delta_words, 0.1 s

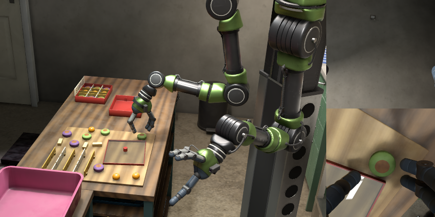R -67 961 1712, 0 100 0, 88 1 47, 49, tips 0 -34 146, 12 32 146, -12 32 146. L 54 689 960, -74 0 -67, 0 100 0, 126, tips 0 75 145, 12 -74 147, -12 -74 147. Base. Camera 1023, 1 45 89, 100 -3 0

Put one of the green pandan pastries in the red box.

R down 3 away 1 close 1t500500500i500500500m500500500 L right 0i500500500m500500500 B500500500
